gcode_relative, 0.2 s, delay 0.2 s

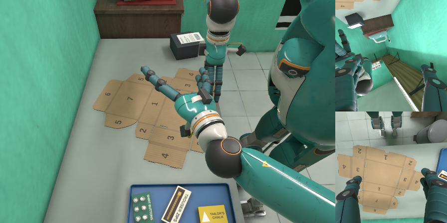R 371 27 1001, 0 0 -100, 0 100 0, 126, tips 0 -75 146, 12 74 147, -12 74 147. L 487 159 1141, 33 -94 0, 88 31 36, 126, tips 0 75 145, 12 -74 147, -12 -74 147. Base. Camera 514 585 1500, -1 -65 -76, -100 2 0

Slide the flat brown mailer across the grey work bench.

T2 G91 G1 X50.0 Y-14.8 Z-22.9 A-9.1 B19.5 C5.5 S126.1
